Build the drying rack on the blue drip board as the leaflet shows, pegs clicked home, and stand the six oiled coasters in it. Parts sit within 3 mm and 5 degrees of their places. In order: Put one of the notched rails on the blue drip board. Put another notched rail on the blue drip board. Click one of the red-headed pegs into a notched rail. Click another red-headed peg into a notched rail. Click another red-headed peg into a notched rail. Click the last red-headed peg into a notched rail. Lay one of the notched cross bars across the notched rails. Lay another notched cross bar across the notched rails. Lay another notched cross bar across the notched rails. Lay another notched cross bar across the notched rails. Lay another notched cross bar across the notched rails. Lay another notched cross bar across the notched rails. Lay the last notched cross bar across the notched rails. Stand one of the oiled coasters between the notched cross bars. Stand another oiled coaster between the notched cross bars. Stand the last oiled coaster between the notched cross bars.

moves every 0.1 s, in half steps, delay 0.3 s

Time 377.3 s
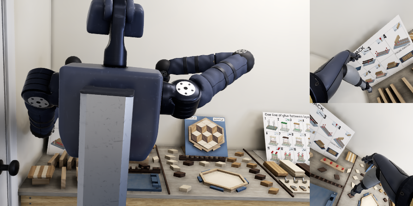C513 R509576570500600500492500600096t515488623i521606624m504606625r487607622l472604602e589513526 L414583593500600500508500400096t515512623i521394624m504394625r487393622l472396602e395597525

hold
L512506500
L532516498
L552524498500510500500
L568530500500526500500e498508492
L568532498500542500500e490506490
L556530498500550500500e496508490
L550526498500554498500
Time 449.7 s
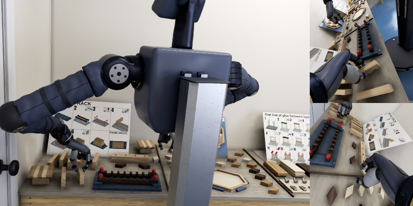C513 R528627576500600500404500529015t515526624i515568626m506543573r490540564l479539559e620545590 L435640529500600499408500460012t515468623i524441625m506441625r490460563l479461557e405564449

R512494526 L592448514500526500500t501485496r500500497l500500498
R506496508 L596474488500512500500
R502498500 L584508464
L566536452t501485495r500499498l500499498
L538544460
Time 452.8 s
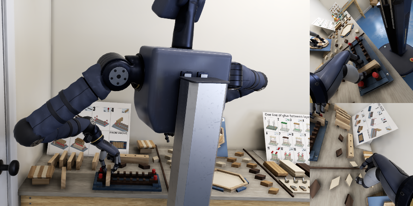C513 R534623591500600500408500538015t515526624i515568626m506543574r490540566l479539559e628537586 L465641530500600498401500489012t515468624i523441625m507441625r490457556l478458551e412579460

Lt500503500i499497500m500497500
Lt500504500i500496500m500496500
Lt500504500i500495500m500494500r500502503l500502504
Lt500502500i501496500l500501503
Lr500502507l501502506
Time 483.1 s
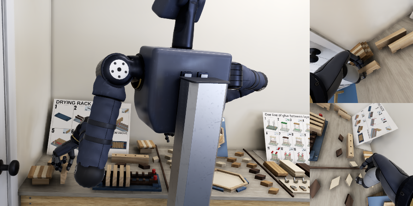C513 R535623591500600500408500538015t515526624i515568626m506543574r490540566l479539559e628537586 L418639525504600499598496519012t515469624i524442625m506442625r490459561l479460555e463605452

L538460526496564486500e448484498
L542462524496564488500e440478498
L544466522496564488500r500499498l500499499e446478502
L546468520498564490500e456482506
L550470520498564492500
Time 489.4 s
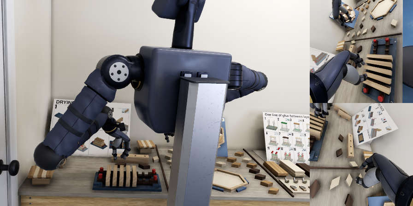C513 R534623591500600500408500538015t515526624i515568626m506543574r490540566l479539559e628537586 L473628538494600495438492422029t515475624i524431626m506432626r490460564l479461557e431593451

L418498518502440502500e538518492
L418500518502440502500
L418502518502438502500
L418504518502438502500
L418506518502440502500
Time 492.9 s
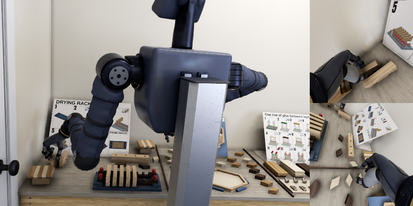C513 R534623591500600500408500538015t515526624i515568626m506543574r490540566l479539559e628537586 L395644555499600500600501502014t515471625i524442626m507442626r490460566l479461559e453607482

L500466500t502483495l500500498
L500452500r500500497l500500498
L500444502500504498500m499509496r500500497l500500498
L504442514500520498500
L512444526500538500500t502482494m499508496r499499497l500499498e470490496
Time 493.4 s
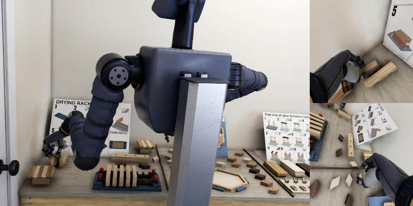C513 R534623591500600500408500538015t515526624i515568626m506543574r490540566l479539559e628537586 L395640555499600500600501502012t515468624i524442626m507441626r491460561l479460556e452606482

L530448524500550500500e470492480
L546454516500558500500e476494468
L560460510500562500500r500499499l500499498e480494462
L568464504500562500500
L572468498500560498500
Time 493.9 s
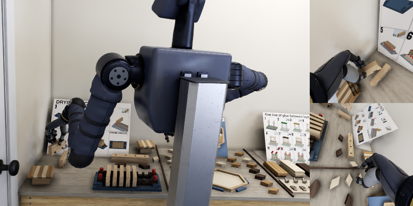C513 R534623591500600500408500538015t515526624i515568626m506543574r490540566l479539559e628537586 L398625560500600500597500476012t515469624i524443626m506442625r490459558l479459553e447605481

L576472496500562498500r500499499
L578472494500562498500
L580476490500562498500
L582478488500562498500
L584480486502562498500
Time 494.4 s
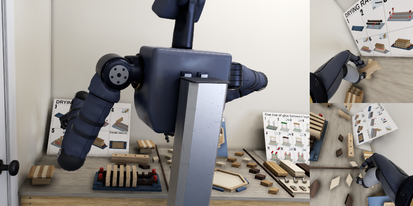C513 R535623591500600500408500538015t515526624i515568626m506543574r490540566l479539559e628537586 L417615561499600500567500426012t515469624i524443626m506442625r490458556l478458551e441603471

L584484486502562498500
L584488484500560498500
L586490482500560498500
L586492480500562498500
L586496478500562498500
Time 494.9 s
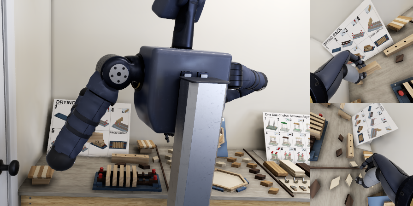C513 R535623591500600500408500538015t515526624i515568626m506543574r490540566l479539559e628537586 L440610557499600500514500401012t515469624i524443626m506442625r490458556l478458551e436599463

L588500478500562498500
L588506476500562498500
L586510474498562498500
L584516472498560498500e506508526
L584526470500560498500
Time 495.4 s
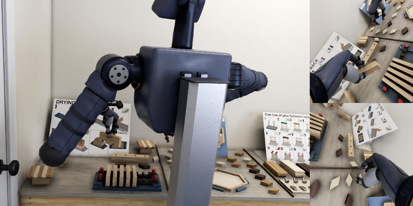C513 R534623591500600500408500538015t515526624i515568626m506543574r490540566l479539559e628537586 L464608552499600501456500410012t515469624i524443626m506442625r490458556l478458551e430596464

L584538466500562498500
L580550464500560500500
L568566460500556500500t503482494i497510496
L554578460500548498500
L532570470500532498500
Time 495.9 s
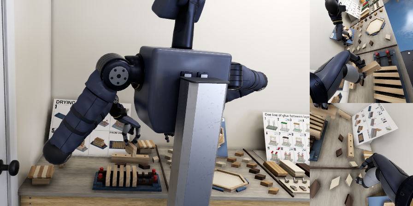C513 R535623591500600500408500538015t515526624i515568626m506543574r490540566l479539559e628537586 L488614543499600500413500451012t515469624i524443626m506442625r490458556l478458551e431598470

L514552482500516498500e512504486
L504528492
L502510498500502500500
L500504500
hold
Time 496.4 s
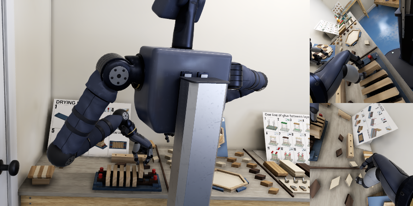C513 R535623591500600500408500538015t515526624i515568626m506543574r490540566l479539559e628537586 L500632535500600500401500486012t515469624i523442626m506442625r490458556l478458551e435599470

hold
hold
L498504500498498494500
L498510500498496490500
L500516500498496494500
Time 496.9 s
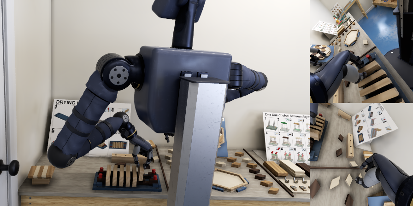C513 R535623591500600500408500538015t515526624i515568626m506543574r490540566l479539559e628537586 L500634535500600500401500487012t515469624i523442626m506442625r490458556l478458551e435600469

L500520498
L500516498
L500510498
L502506500
L500504502
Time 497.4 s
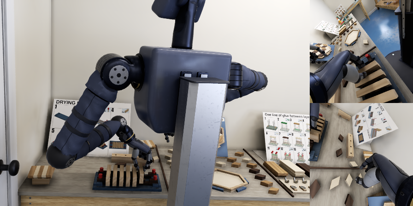C513 R534623591500600500408500538015t515526624i515568626m506543574r490540566l479539559e628537586 L500638534504600499401504485012t515469624i523442626m506442625r490458556l478458551e435599467

L502506502500500504500
L504508502500500508500
L504508500498500508500
L502506500
hold
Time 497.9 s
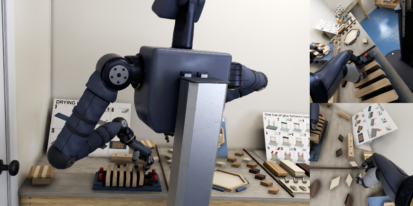C513 R534623591500600500408500538015t515526624i515568626m506543574r490540566l479539559e628537586 L501639535502600499401502485012t515468624i523442626m506442625r490458556l478458551e436600467

hold
Lt502487496i499508497m500505498
Lt501495499i500503499m500502499
Lt500501500i500499500m500499500
Lt500502500i500498500m500498500
Lt500503500i499497500m500497500
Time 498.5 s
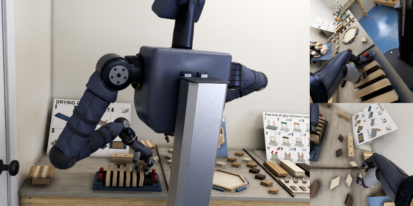C513 R534623591500600500408500538015t515526624i515568626m506543574r490540566l479539559e628537586 L501640535499600498401499485012t515469624i523442626m506441625r490458556l478458551e437600468

Lt500505500i499496500m500496500
Lt500507500i500492500m500493500r500500503l500502504
Lt500508501r500501504l500501503
Lt500508501r500502507l501502506
Lt501509501r500501504
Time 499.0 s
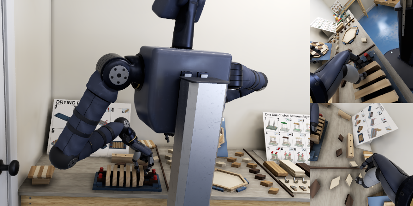C513 R535623591500600500408500538015t515526624i515568626m506543574r490540566l479539559e628537586 L501640535500600498401499485018t515471624i523438626m506437625r490458556l478458551e437600468

L496500498r500500504l500500503
L496498498t501509501r500500502l500500502
L494494500t501510501i500501500r500500502l500500502
L492478500500492500500r500500502
L486462502500482502500t500512501i500499500m500499500r500500502
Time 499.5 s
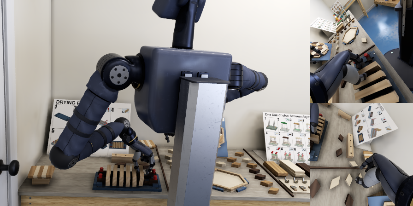C513 R535623591500600500408500538015t515526624i515568626m506543574r490540566l479539559e628537586 L502640535500600498401499485026t515473624i523432626m506432625r490459563l478460557e437600468

L472462506500464502500t500510501r500501501
L456466512500446500500t500497500m500499500r500501501
L444472518500438500500t500492500e502492444
L436478520500436500500e508492446
L432484522502436502500l500500501e510492452
